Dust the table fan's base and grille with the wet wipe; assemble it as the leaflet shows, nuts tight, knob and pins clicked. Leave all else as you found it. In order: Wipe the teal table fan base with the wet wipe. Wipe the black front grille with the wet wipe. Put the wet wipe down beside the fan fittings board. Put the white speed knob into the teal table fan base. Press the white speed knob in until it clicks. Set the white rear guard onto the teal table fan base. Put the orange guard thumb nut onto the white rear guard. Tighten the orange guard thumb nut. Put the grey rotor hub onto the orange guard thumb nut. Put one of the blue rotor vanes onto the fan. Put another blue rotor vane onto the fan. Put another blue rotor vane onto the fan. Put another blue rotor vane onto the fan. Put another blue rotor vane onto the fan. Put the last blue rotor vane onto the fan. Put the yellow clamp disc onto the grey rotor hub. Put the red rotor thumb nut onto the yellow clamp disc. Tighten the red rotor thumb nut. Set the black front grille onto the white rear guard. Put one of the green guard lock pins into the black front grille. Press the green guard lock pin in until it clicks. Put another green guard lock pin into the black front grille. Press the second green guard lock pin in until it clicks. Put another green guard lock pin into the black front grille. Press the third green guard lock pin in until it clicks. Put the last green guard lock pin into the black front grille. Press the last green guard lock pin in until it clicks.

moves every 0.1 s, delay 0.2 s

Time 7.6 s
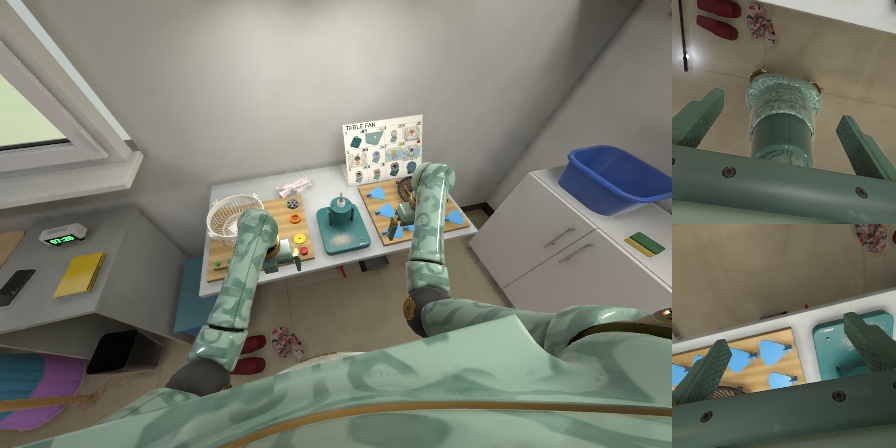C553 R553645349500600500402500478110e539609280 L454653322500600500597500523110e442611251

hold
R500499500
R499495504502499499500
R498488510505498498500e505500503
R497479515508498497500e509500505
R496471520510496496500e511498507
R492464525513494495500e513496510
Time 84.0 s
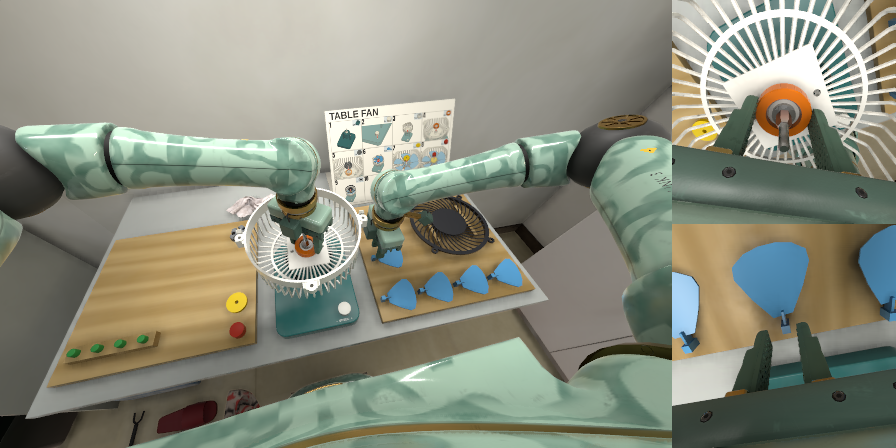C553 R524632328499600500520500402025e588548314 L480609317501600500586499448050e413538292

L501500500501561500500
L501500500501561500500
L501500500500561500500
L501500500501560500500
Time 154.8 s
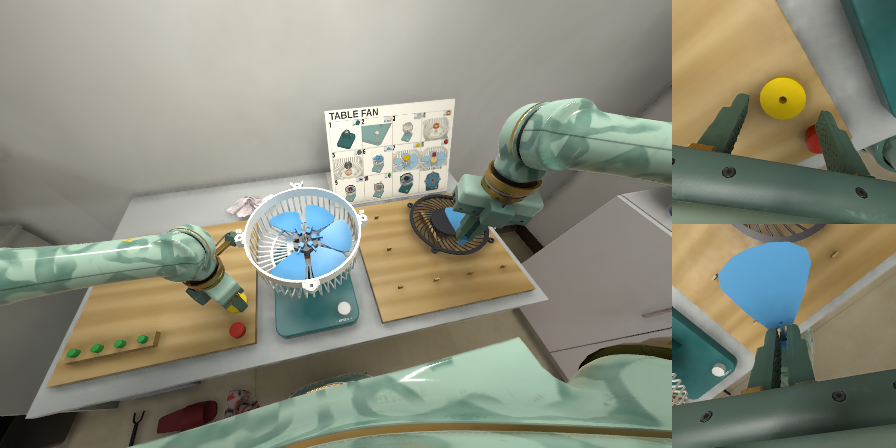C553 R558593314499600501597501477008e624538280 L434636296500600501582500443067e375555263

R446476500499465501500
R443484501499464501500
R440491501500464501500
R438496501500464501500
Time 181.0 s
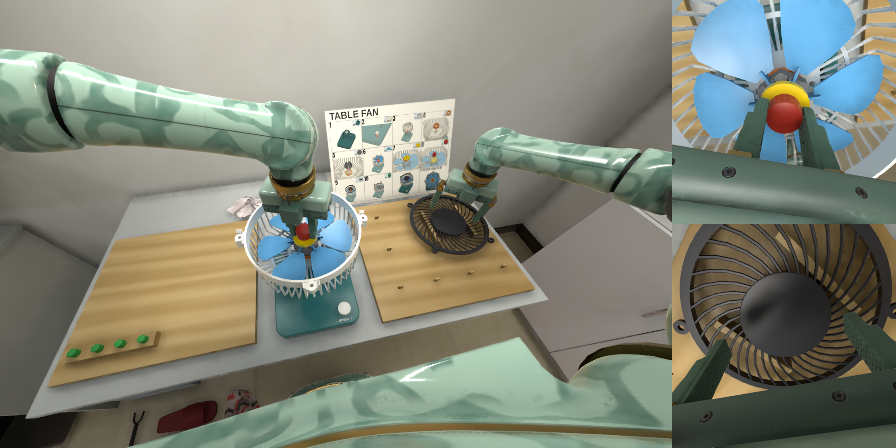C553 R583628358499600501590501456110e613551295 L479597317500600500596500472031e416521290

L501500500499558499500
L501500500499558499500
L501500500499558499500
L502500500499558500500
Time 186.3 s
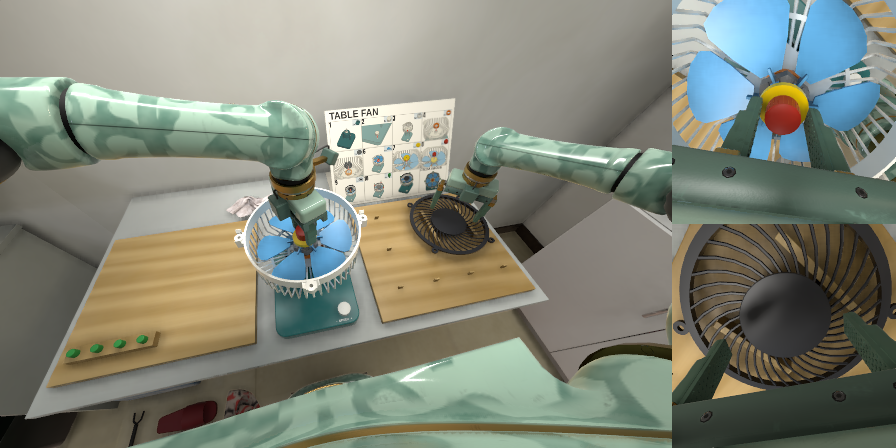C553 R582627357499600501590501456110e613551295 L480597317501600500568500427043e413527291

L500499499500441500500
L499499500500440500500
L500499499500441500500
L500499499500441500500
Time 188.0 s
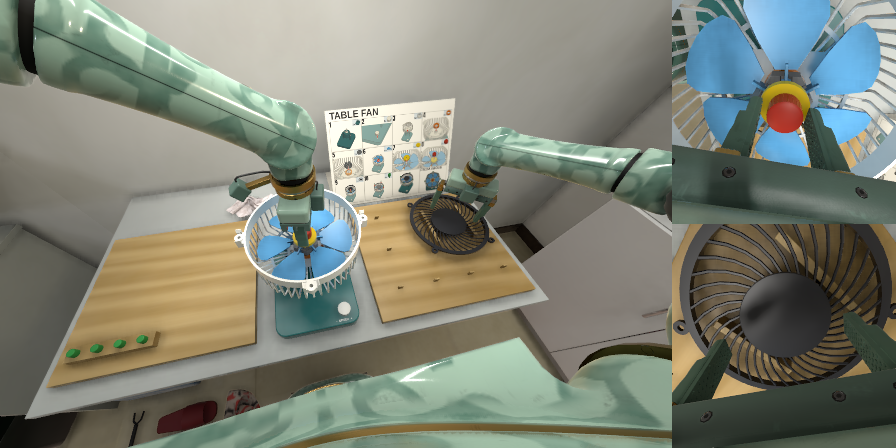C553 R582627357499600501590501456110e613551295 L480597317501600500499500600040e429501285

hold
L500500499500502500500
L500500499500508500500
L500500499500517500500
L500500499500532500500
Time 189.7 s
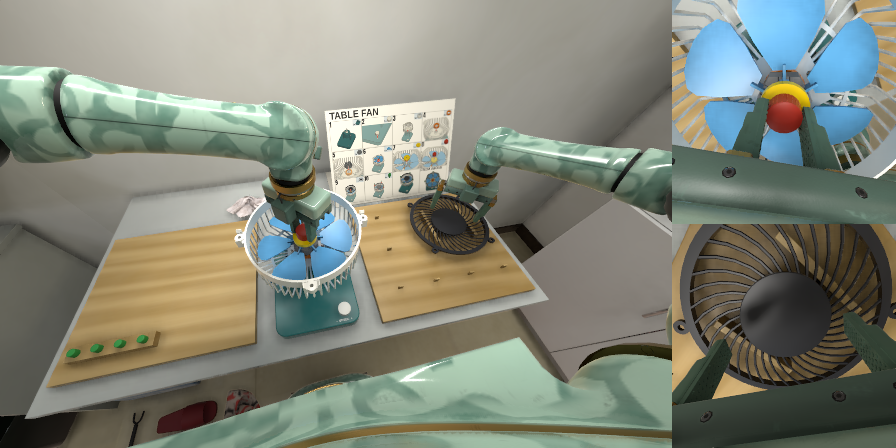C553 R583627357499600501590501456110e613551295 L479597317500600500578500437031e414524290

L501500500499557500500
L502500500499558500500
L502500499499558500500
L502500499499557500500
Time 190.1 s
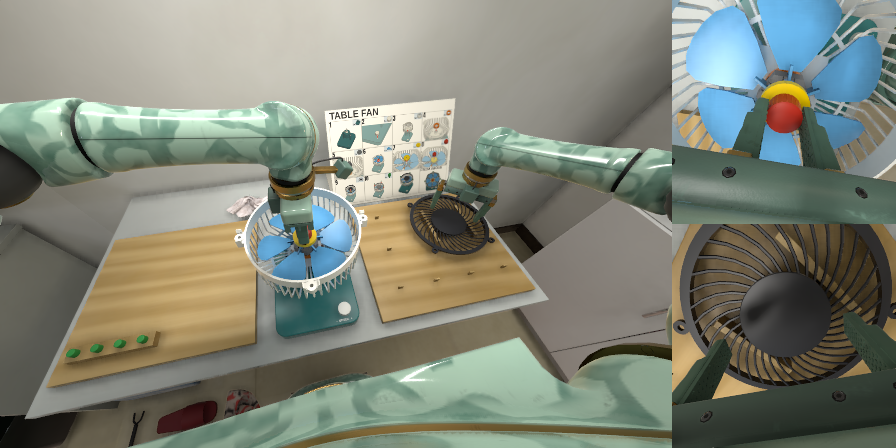C553 R583627357499600501590501456110e613551295 L479598317500600501504501400031e412533291

L501500499499558500500
L501501499499558500500
L501501499499558500500
L501501499499558500500
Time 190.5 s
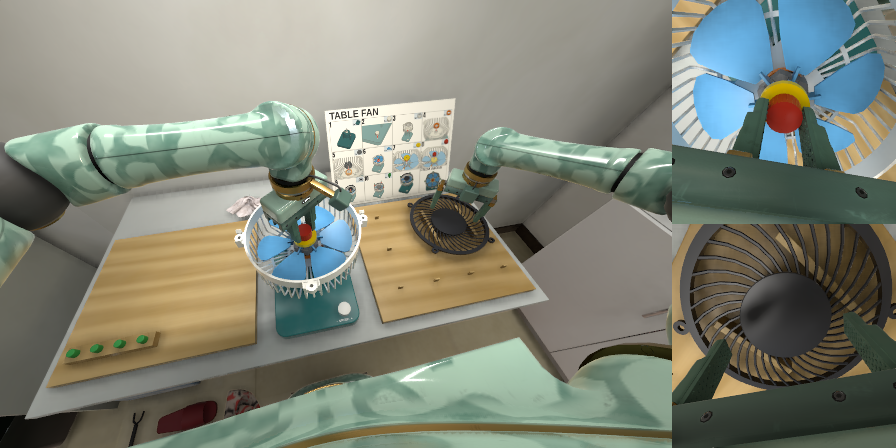C553 R583627357499600501590501456110e613551295 L479598317500600501427501432031e411542291

L501501498499558500500e504522498
L501501498499558500500
L501501498499558500500
L500501498499557501500e506521498
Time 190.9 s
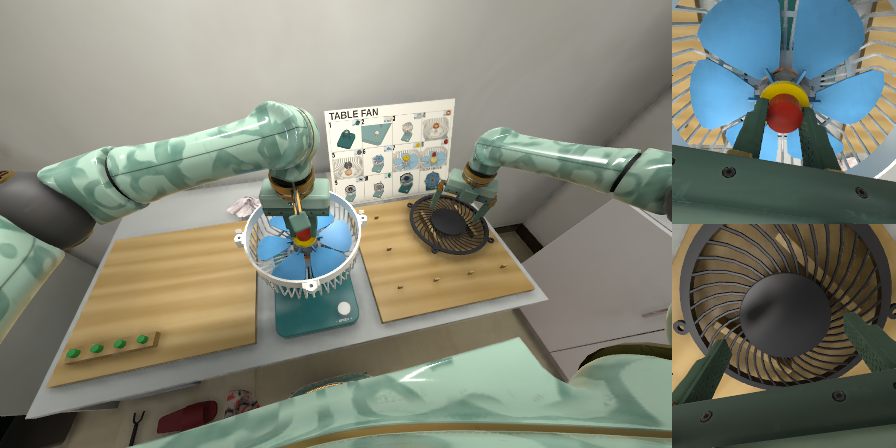C553 R582628358499600501590501456110e613551295 L479598317501600501401501511031e412551290

L500501499500558500500
L500501499500558500500
L500501499500558500500
L500501499500557500500e509520496
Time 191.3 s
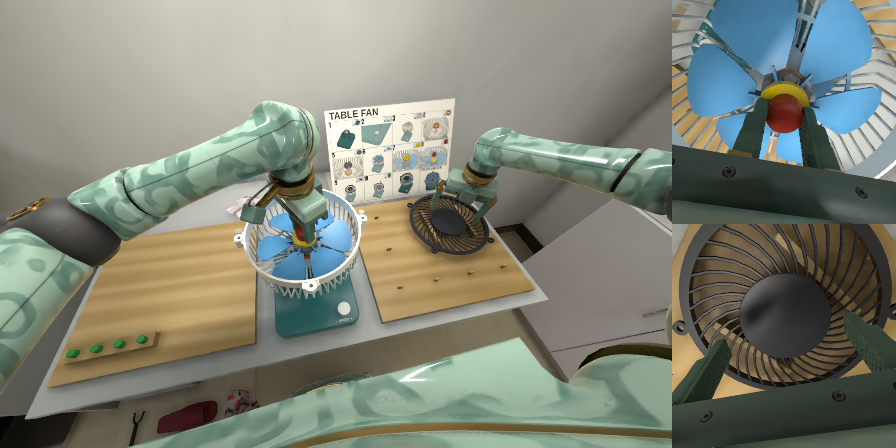C553 R582628357499600501590501456110e613551295 L479598317501600500452500588031e414561289

L500501499500557500500
L499501499500554500500
L499501500500546500500
L499501500500529500500
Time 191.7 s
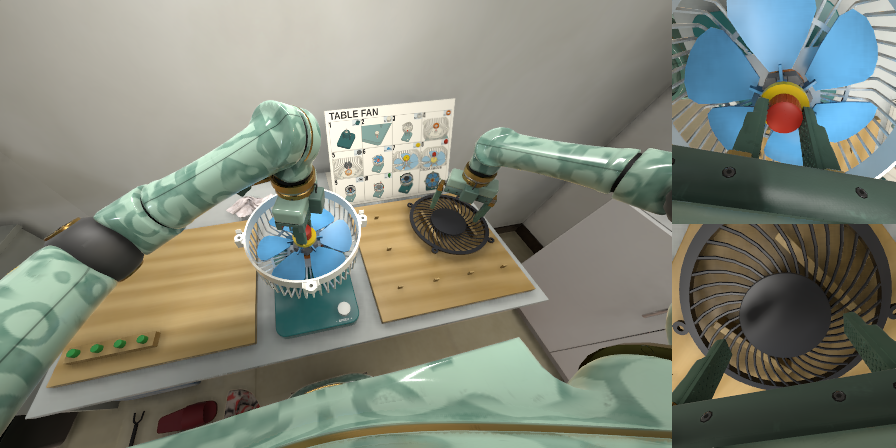C553 R582628357499600501590501456110e613551295 L479598317500600500532500595031e418568287

L500501500500511500511
hold
hold
L500499499
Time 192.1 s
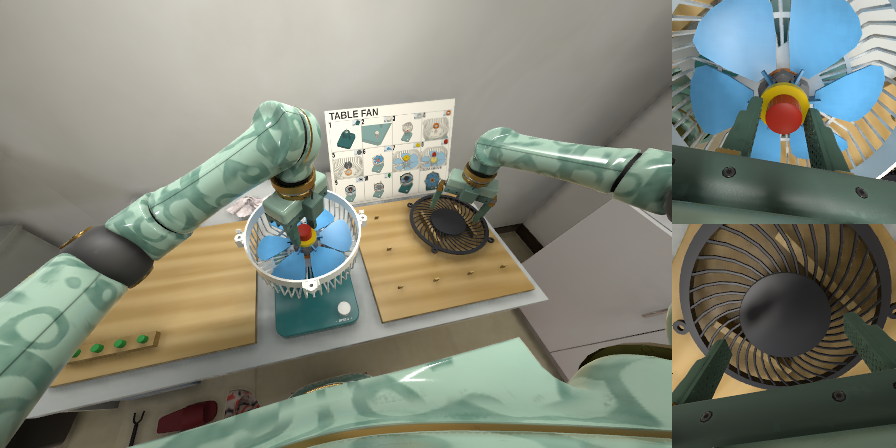C553 R583627358499600501590501456110e613551295 L479598317500600500556500583042e419570287

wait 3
L500499500500492500500e500501500
L500499500500482500500
L500499499500467500500
L499499499500454500500
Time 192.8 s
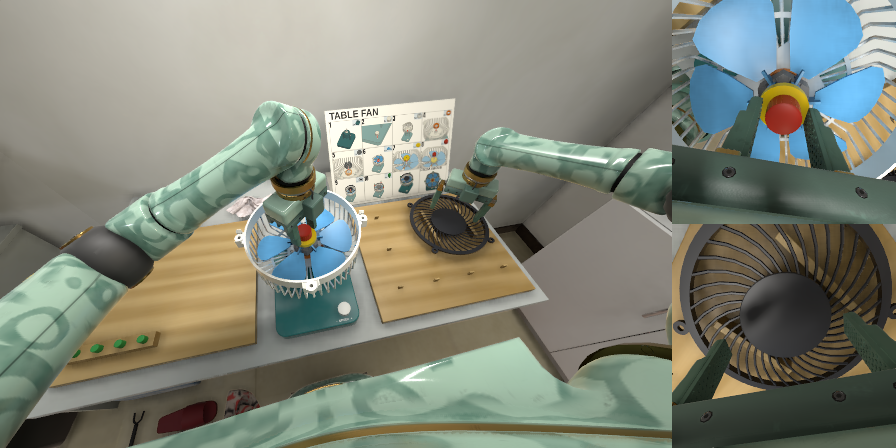C553 R582627357499600501590501456110e613551295 L479598317500600500552500585042e419570287

L499499500500447500500e492484503
L500499500500443500500
L500499499500442500500
L500499500500442500500e494481504
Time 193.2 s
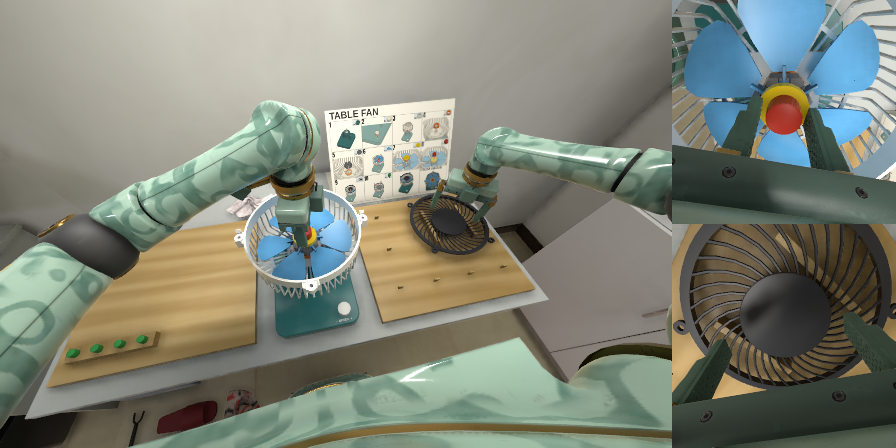C553 R582627358499600501590501456110e613551295 L479598317501600500483500598042e415563289

L500499500500442500500
L500499499500442501500
L500499499500442501500e496481502
L500499499500442500500
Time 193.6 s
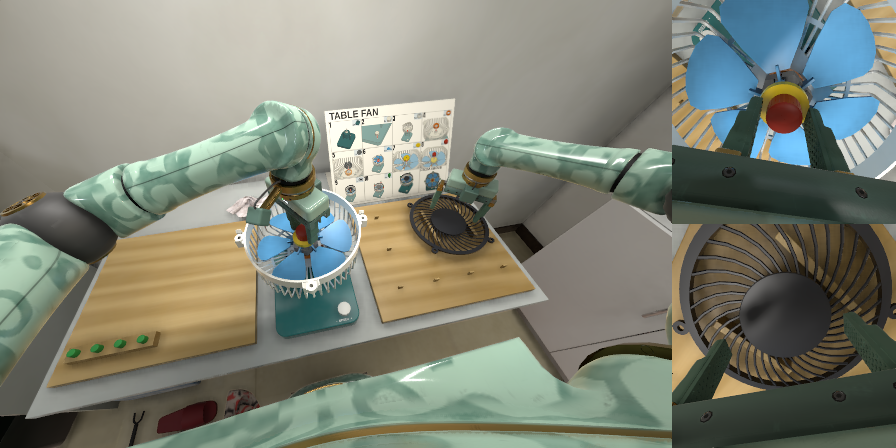C553 R582628357499600501590501456110e613551295 L479598317501600500419501559042e413556290

L500500500500442500500
L500500500500441500500
L500499499500442500500
L500499499500442500500
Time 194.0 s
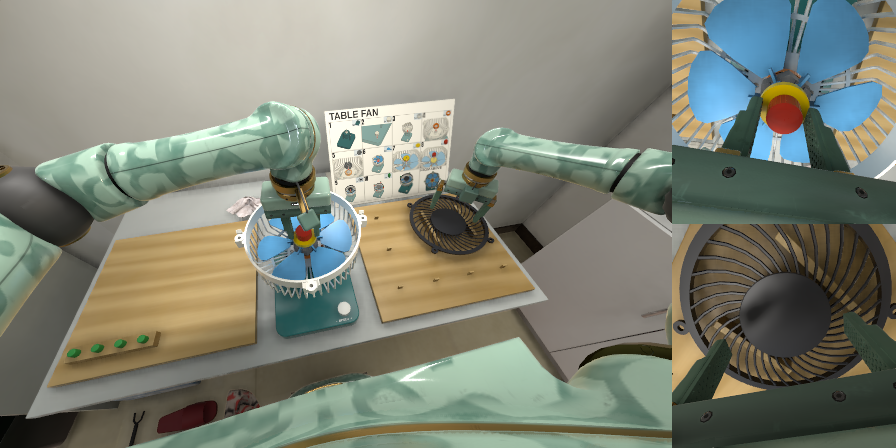C553 R583628358499600501590501456110e613551295 L479598317500600500406500467042e412546291

L500499499500442500500e501482501
L500499500500442500500
L500499500500442500500
L500499499500442500500
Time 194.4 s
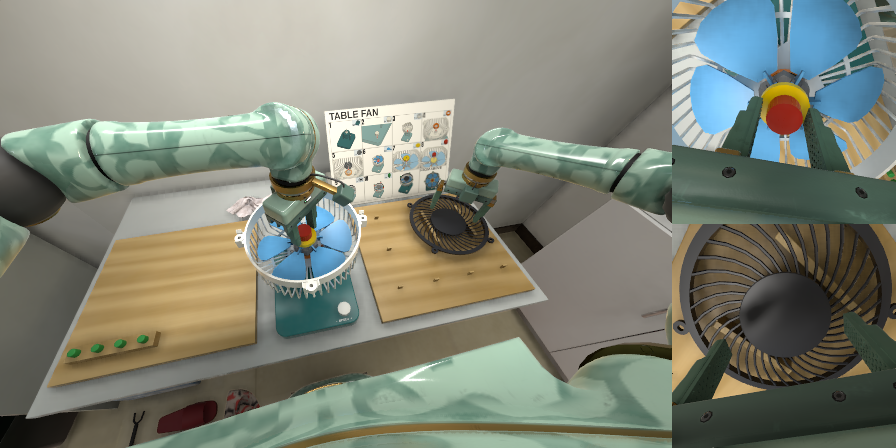C553 R582628358499600501590501456110e613551295 L479598317501600500455500411042e412539291

L500499499500442500500
L500499499500442500500
L500499500500442500500
L500499500500442500500
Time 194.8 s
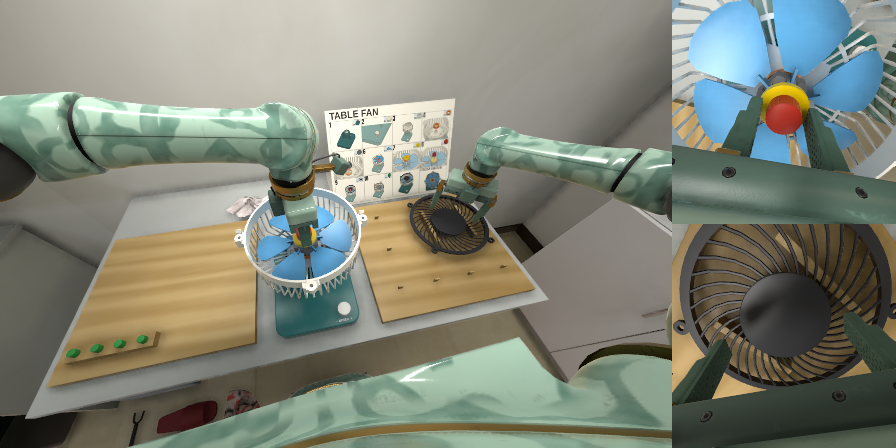C553 R583627358499600501590501456110e613551295 L479598317501600500548500412042e413528291

L500499499499443500500
L500500499499442500500
L500500500500442500500
L500499500500443500500
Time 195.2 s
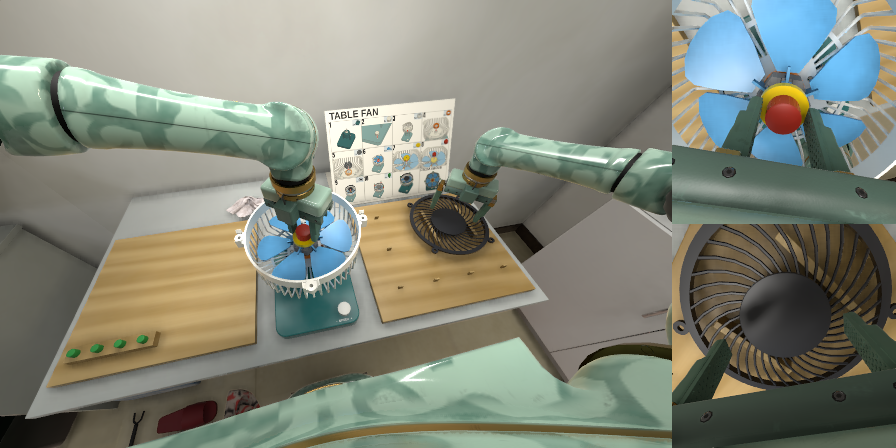C553 R583627357499600501590501456110e613551295 L480598317500600500595500470042e416521290

L500499499500454500500
L500499499500467500500
L500500499500483500500
hold
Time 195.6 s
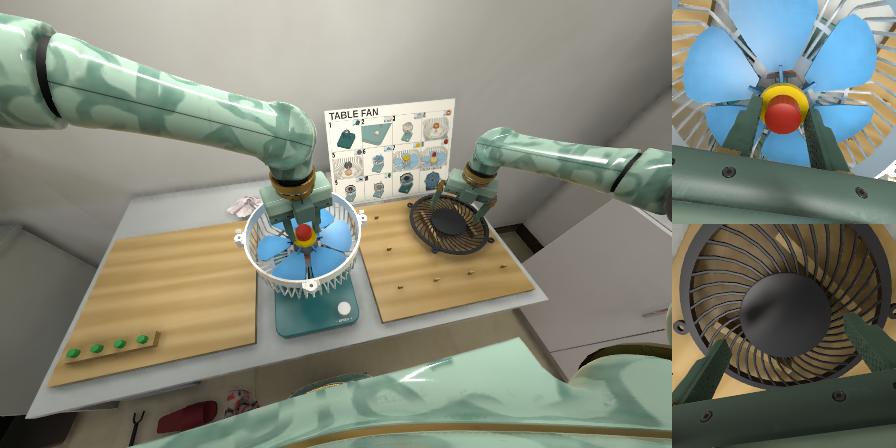C553 R582627357499600501590501456110e613551295 L480598317500600500588500547042e420513289

L500499499500499500500
L500499499
hold
hold
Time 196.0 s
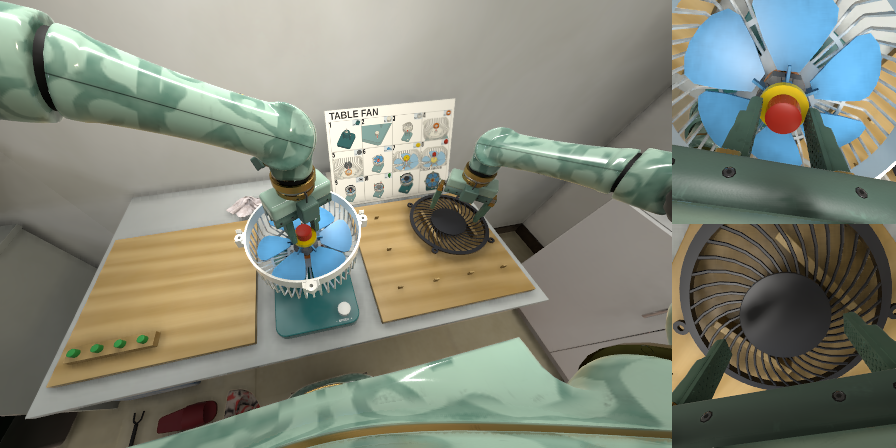C553 R582627357499600501590501456110e613551295 L480598317500600500580500560042e421511288

hold
L500500500500501500460
L500500500500500500460
L500500500500500500460
hold
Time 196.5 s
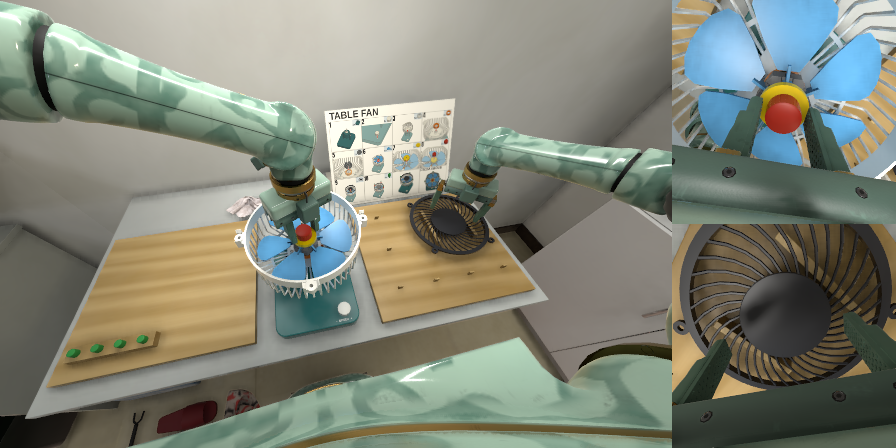C553 R582627357499600501590501456110e613551295 L480598317500600500580500560042e421511288

hold
L500499499501500500461
hold
hold
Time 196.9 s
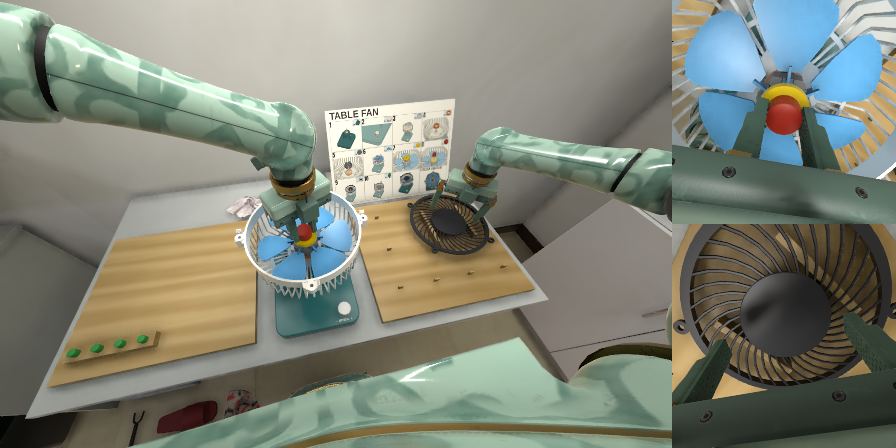C553 R583627358499600501590501456110e613551295 L480598317500600500580500560031e421511288

L501499500501501500500
L501499500501508500500
L501499500501517500500
L501499500500532500500
L501500500500546500500
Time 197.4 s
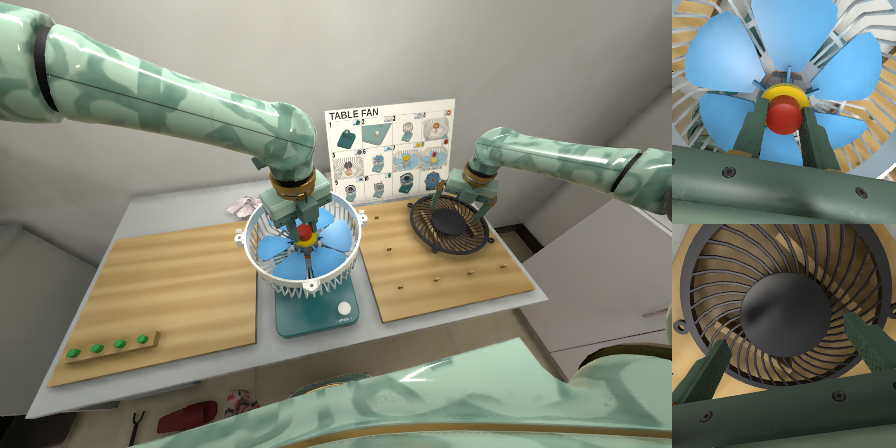C553 R583627357499600501590501456110e613551295 L480598317500600500585500553031e421512289

L501500499500554499500
L501500499500557499500
L501500499500558499500
L501500499500559499500
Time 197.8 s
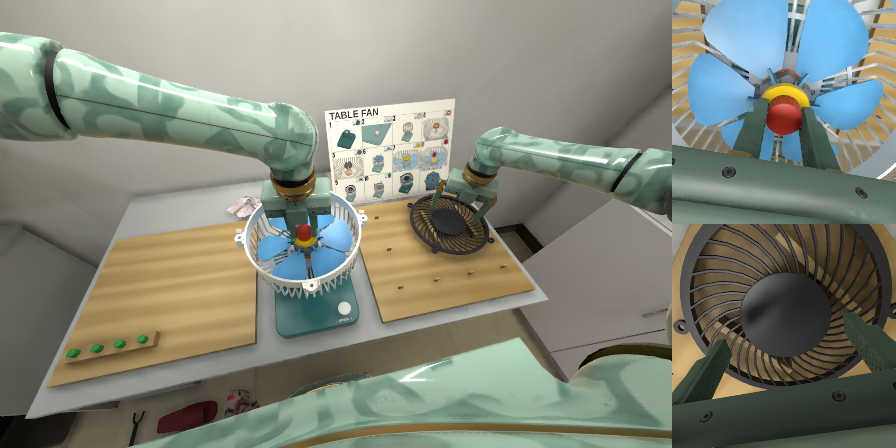C553 R583627357499600501590501456110e613551295 L479598317500600500600500498031e417518290

L501500500500559499500
L501500500500559499500
L500500500499559499500
L500500500499559499500
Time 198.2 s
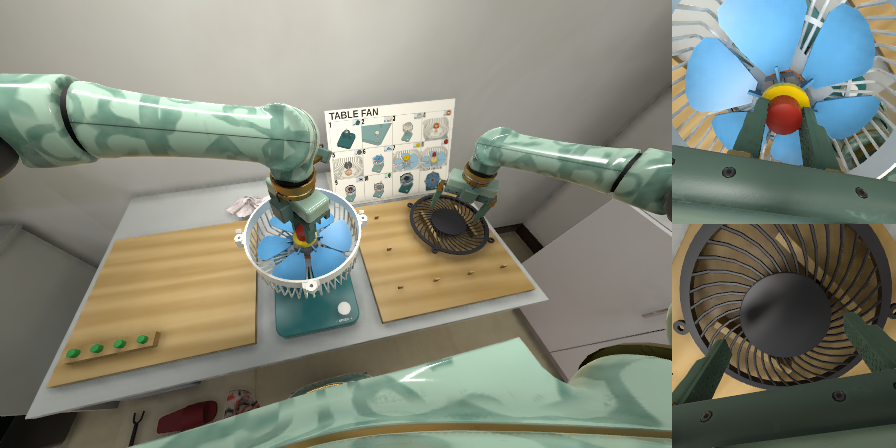C553 R583627357499600501590501456110e613551295 L479598317500600501556501417031e413529291

L500500500499558500500
L500500500499558500500
L500500500499559500500
L500500500499559500500
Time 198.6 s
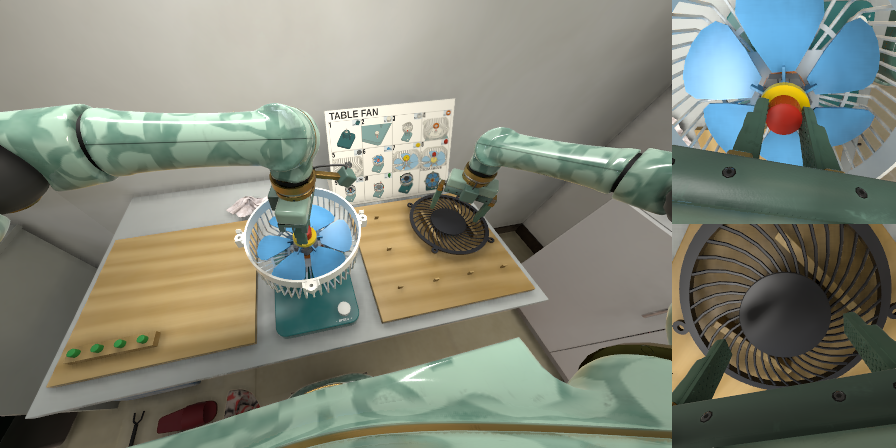C553 R583627358499600501590501456110e613551295 L479598317500600501473501404031e412538291

L500501500499559500500e501524499
L500501500499559500500
L500502500499559501500
L500502500499559501500
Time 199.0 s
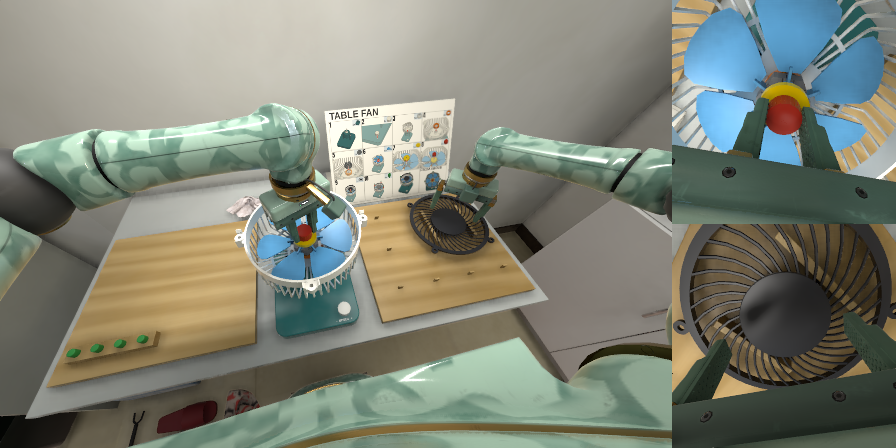C553 R583627358499600501590501456110e613551295 L479598317501600501414501449031e411545291

L500503500500558501500
L500503500500558501500e505524497
L500503500500556501500
L500503500500552501500
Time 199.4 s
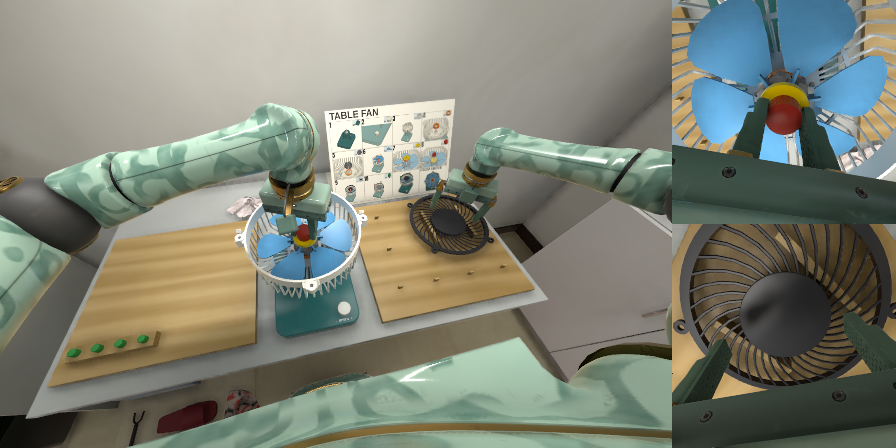C553 R583628358499600501590501456110e613551295 L479598317501600501405501532031e412553290

L501503500500543501500
L501503500500533501500
L501503500500528501500
L500503500500525501500
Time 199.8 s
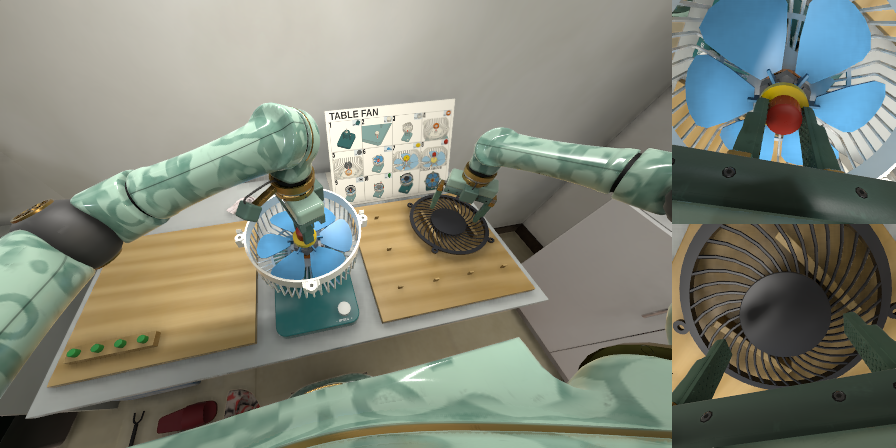C553 R583627358499600501590501456110e613551295 L479598317501600500455500589031e415561289

L500503500500520500500
L501503500500515500500
L501503500500510501500
R500500500
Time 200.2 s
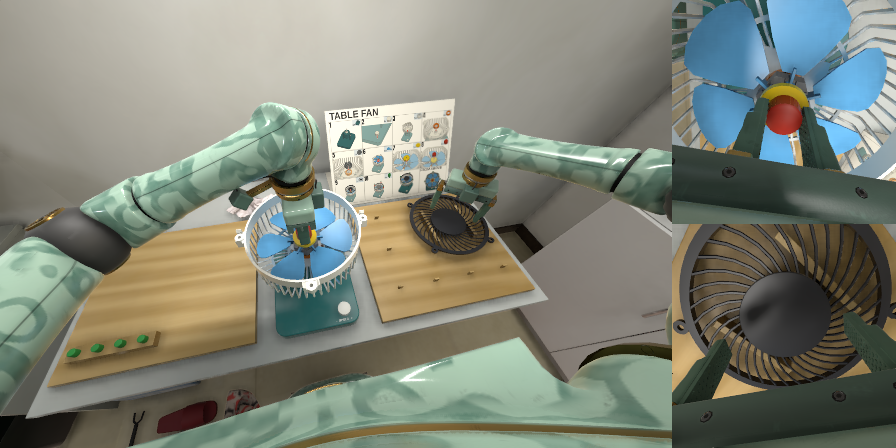C553 R582627358499600501590501456110e613551295 L479598317501600500482500598031e415563289

hold
hold
R501506500 L500502500500502500500
R501512500 L500500500500501500512
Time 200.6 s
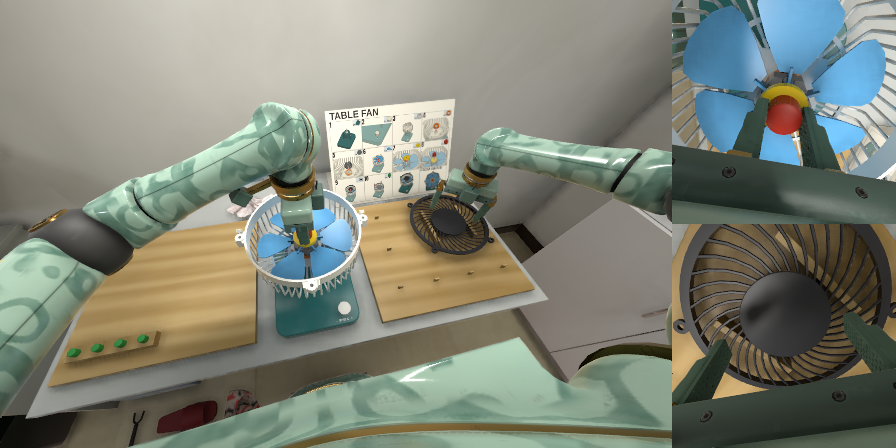C553 R583627358499600501590501456110e613551295 L479598317501600500487500599031e416564289

R501518499 L500500500500500500500
R501520499500501499500 L500500499
R500517499
R500511500 L499498499
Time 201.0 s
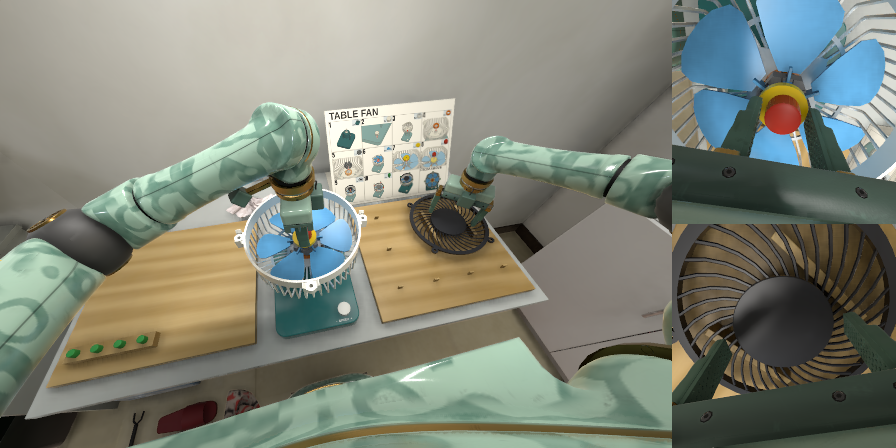C553 R583633357499600501590501456110e612553295 L479598317501600500486500599043e415563288

L500493500e501497501
R500504498500500500482 L499486499500499500500e499491502
L491478496500493500500
L480473491499484499488
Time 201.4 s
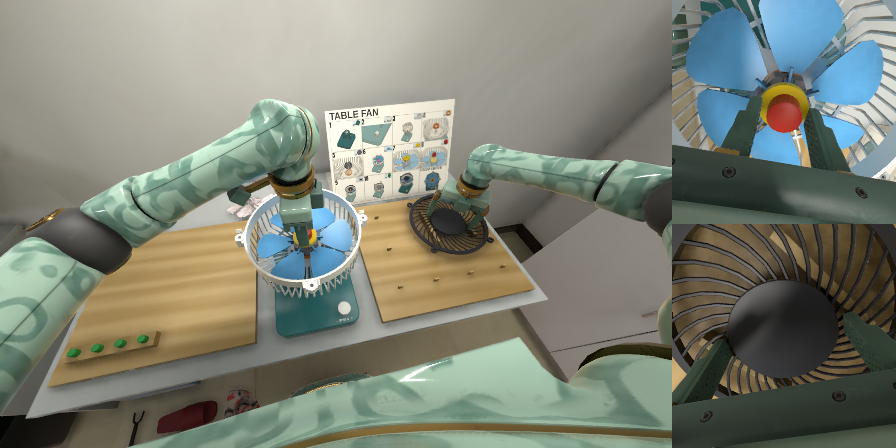C553 R583637358500600501590501456110e611555297 L479596317501600500486500599043e415563289

R500504499 L466472484499473499500
R500502499 L454474479499464499500
R500494499 L448483476498460498500
R499484498 L447493475497458498500
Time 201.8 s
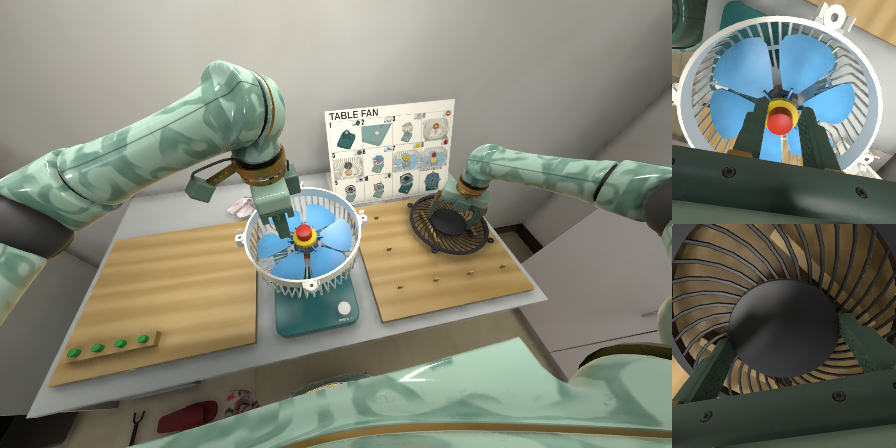C553 R583637358500600501590501456102e611555297 L465584311502600501451501587031e399549285

R493468497500501500500 L448511474496458499500
R486458494500504500500 L451527475495459500500e458511457
R476455491499507500500 L452535477495459500500e465518455
R468454488499508500500 L453537478495458501500
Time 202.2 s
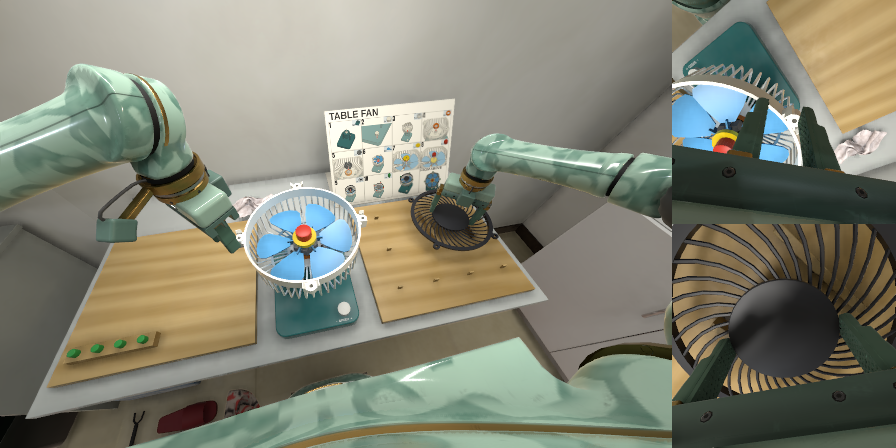C553 R581628356500600501589501454102e613552295 L446586302505600499414505550031e382545273

R464453487500509500500e498481505 L454537477495459501500
R464453486500510500500 L453537477496459500500
R464454485499509500500 L454536477496460500500
R463454486499509501500 L454536478496459501500
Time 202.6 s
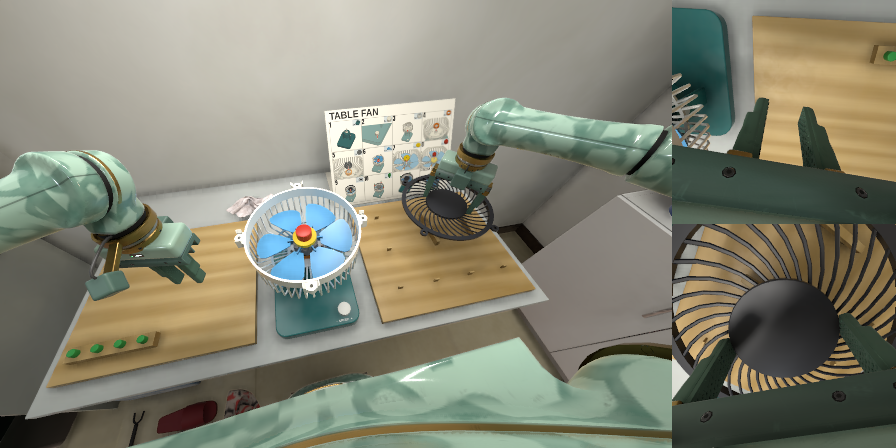C553 R566606351500600501581501442102e613543296 L424604291508600495402507483031e365553245

R463454486500510501500 L454536478496459501500
R463454486500510500500 L454536478496460500500
R463454486499509500500 L456535479496461500500
R463455486499509500500 L459532481497464501500
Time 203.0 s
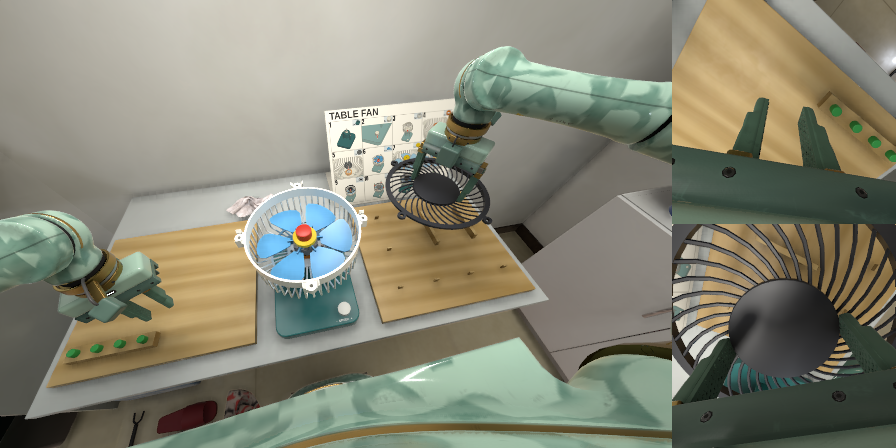C553 R550587345499600501572501431102e608535301 L404620282511599495430504429031e360552224

R461461485500510500500 L470523486498473501500
R457469483500510500500 L481514491499483500500
R452485481499509500500e467477516 L491506496499492500500
R448499480500509500500e464484517 L497502498
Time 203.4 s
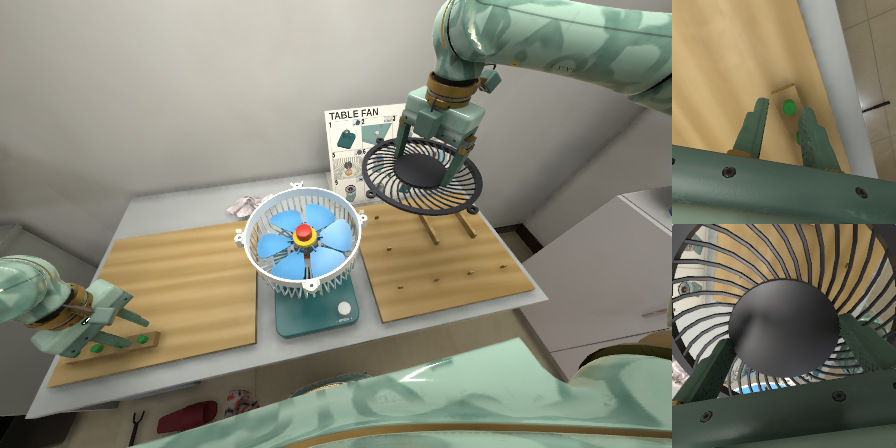C553 R536572339499600501563501422102e601526306 L391630276513599496463501407031e359550216

R446507479500509501500e461489517
R446511479500509501500
R446511479500509501500
R446512479500509501500
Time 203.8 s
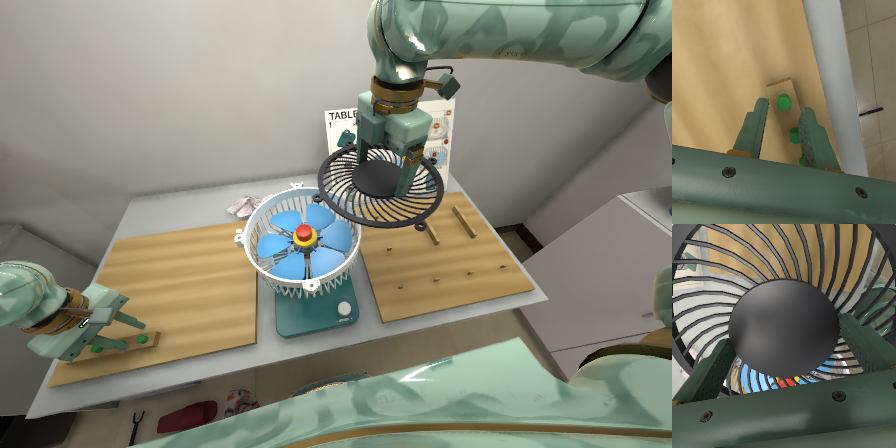C553 R513572331500600500552501414102e586519313 L390631275513599496467500406031e359550214

R445512479500510501500
R448513479500509501500
R458517483500507501500
R470521488500505501500
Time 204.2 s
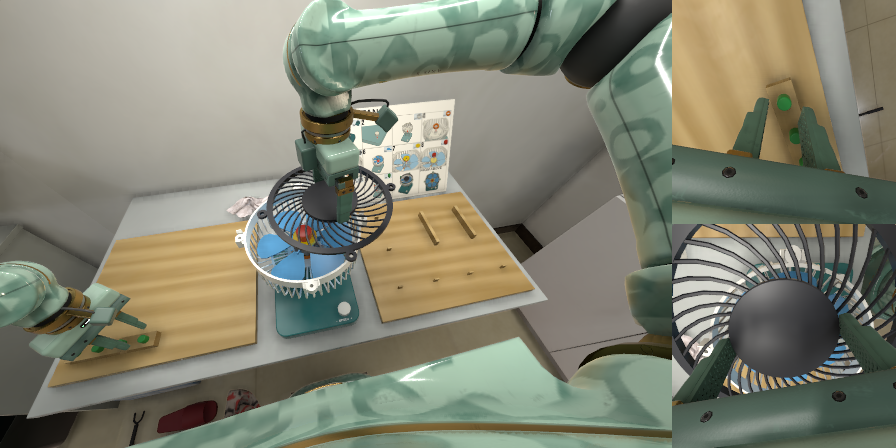C553 R490578322500600500539500408102e565516318 L390632275513599496467500406031e359550215

R485515494500503501500
R495505498
hold
hold
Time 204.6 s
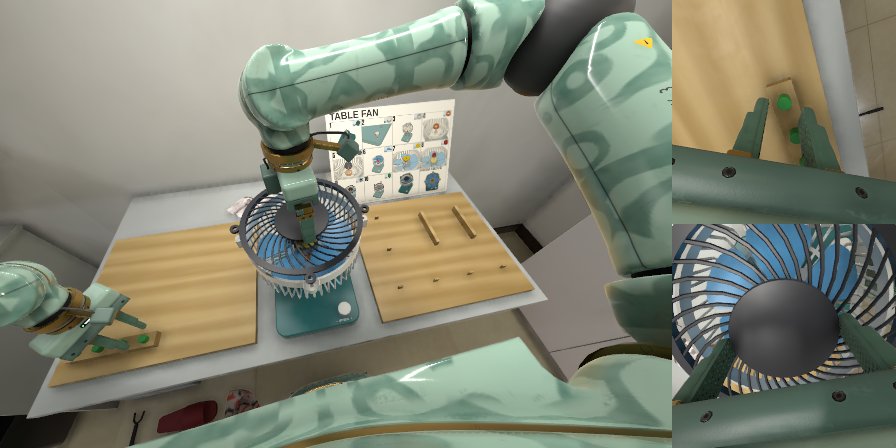C553 R479584318499600500533500405102e551519319 L390632275513599496467500406031e360550215

R501502500
R501505500
R500507500501500499500
R500507500
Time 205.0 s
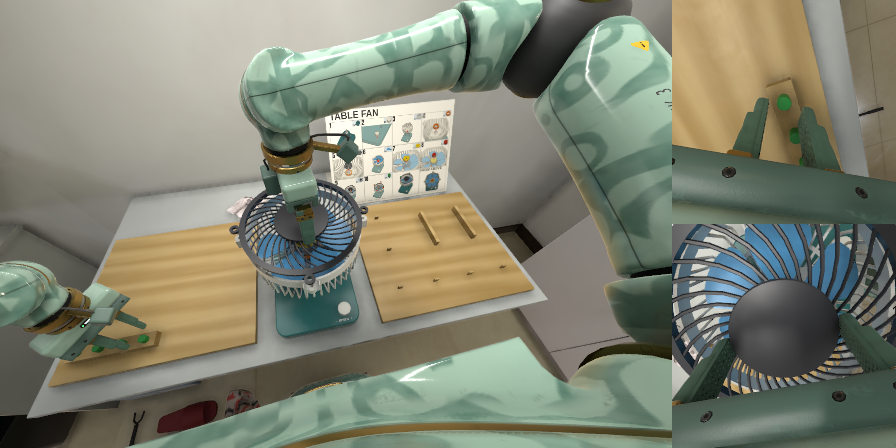C553 R479585318499600500533500405102e551520320 L390632275513599496467500406031e359550215

R500507500
R501506499
R501506499
R500505500
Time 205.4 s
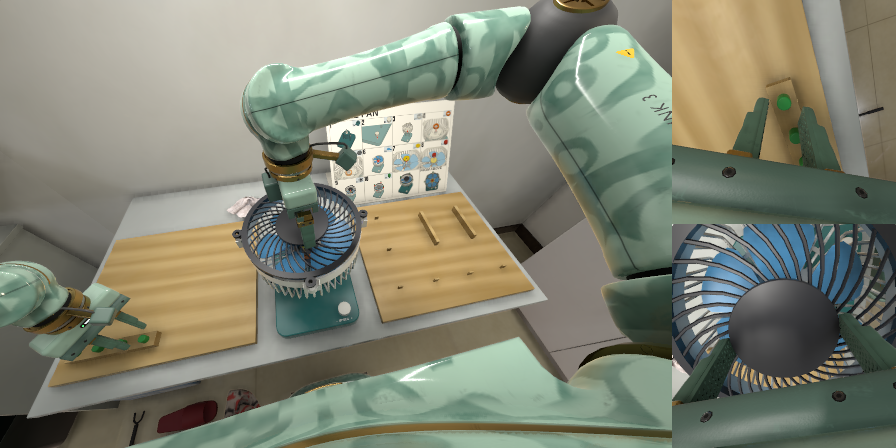C553 R479589318500600501533501405102e550521320 L390632275513599496467500406031e359550215

R500503500
R500502500
hold
hold
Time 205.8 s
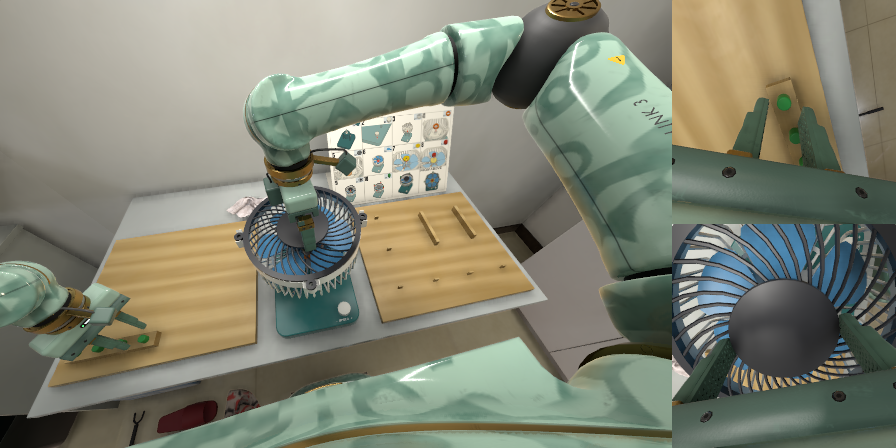C553 R479591318499600501533501405102e550523320 L390632275513599496467500406031e359550215

hold
R500501500500500500510 L500508500501500501500
L500516500
L501517499
R500500500 L501514500
